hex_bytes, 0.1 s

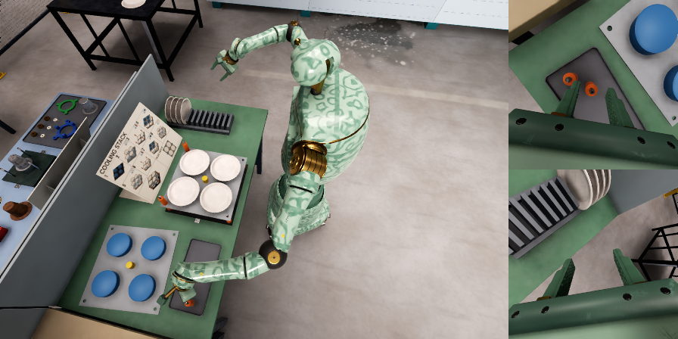R -218 884 1095, -64 76 10, -63 -59 50, 63. L -300 1027 42, -29 94 -18, -54 -1 84, 42. Base. Camera 1127, -2 87 49, 100 2 0

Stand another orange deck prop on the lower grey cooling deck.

8008008008008008006DC7F08028208008008009EC800800800
